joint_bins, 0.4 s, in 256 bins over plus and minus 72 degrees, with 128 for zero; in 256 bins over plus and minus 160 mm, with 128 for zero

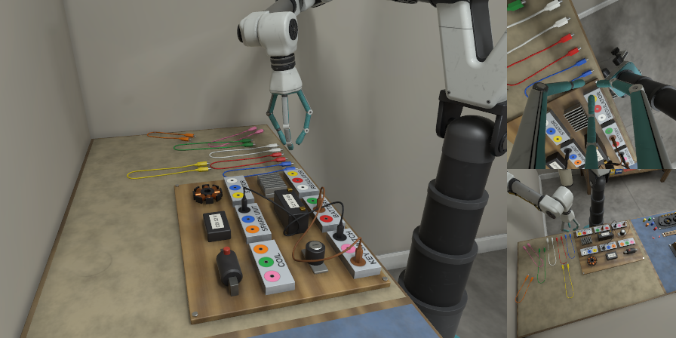R joints 103 104 -124 132 -101 82 103, 192 -369 83, -15 4 -99, -29 95 8, 29, tips 0 -22 199, 15 9 200, -19 11 199. Torso joints 466. Base. Camera 785 384 474, -48 -76 -44, -85 53 0

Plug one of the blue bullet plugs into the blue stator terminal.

119 126 127 123 125 118 128 43 128 128 128 128 128 128 128 128 128 128 128 128 128
